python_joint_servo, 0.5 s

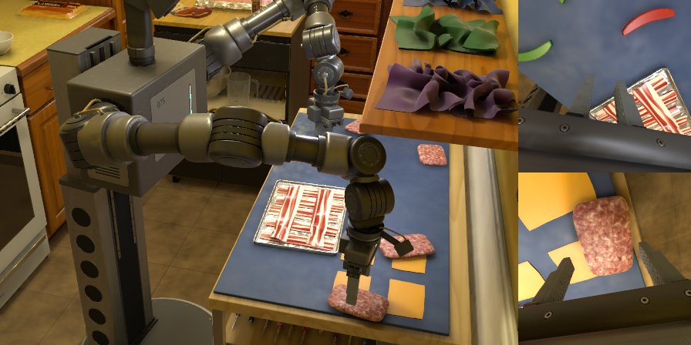R joints 108 8 -133 51 -69 39 -45, 678 -226 61, -1 0 -100, -1 -100 0, 87. L joints 129 38 -125 126 -60 19 44, 443 251 99, 2 -9 -100, 77 -64 7, 27. Torso joints 662. Base. Camera 872 -1229 916, -33 79 -51, 92 39 1
right.servo_j([1.892, 0.132, -2.318, 0.897, -1.199, 0.684, -0.785])
right.gripper.move(0.087)
left.servo_j([2.253, 0.668, -2.182, 2.198, -1.047, 0.326, 0.774])
left.gripper.move(0.027)
torso.move(0.662)
base.move(0.000, 0.000, 0.000)

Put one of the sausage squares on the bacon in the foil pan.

right.servo_j([1.889, 0.125, -2.324, 0.883, -1.195, 0.687, -0.788])
left.servo_j([2.387, 0.921, -2.273, 2.238, -1.259, 0.353, 0.165])
